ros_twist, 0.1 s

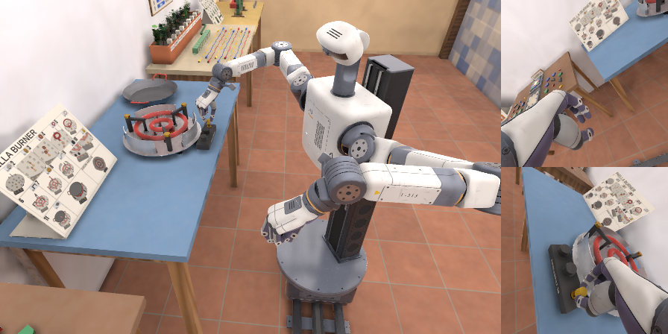R 443 -429 71, 0 0 -100, 93 37 0, 6, tips 15 31 124, 16 59 125, 7 45 62, -10 42 56, -22 42 51. L 420 410 223, 0 -1 -100, -94 33 -1, 16, tips 15 -31 124, 24 -62 125, 6 -62 125, -10 -40 66, -21 -39 59. Base. Camera 632 846 819, -23 -74 -63, -95 30 -1

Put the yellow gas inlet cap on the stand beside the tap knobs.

right_twist: {linear: {x: 0.006, y: 0.000, z: -0.025}, angular: {x: 0.00, y: 0.00, z: 0.00}}
right_gripper: {position: 0.000}
right_thumb: {thumb_x: 0.000, thumb_y: 0.000, thumb_z: 0.000}
right_index: {index_x: 0.000, index_y: 0.000, index_z: 0.000}
right_middle: {middle_x: 0.000, middle_y: 0.000, middle_z: 0.000}
right_ring: {ring_x: 0.000, ring_y: 0.000, ring_z: 0.000}
right_little: {little_x: 0.000, little_y: 0.000, little_z: 0.000}
left_twist: {linear: {x: 0.000, y: 0.000, z: 0.000}, angular: {x: 0.00, y: 0.00, z: 0.00}}
left_gripper: {position: 0.016}
left_thumb: {thumb_x: 0.000, thumb_y: 0.000, thumb_z: 0.000}
left_index: {index_x: 0.000, index_y: 0.000, index_z: 0.000}
left_middle: {middle_x: 0.000, middle_y: 0.000, middle_z: 0.000}
left_ring: {ring_x: 0.000, ring_y: 0.000, ring_z: 0.000}
left_little: {little_x: 0.000, little_y: 0.000, little_z: 0.000}
cmd_vel: {linear: {x: 0.000, y: 0.000}, angular: {z: 0.00}}
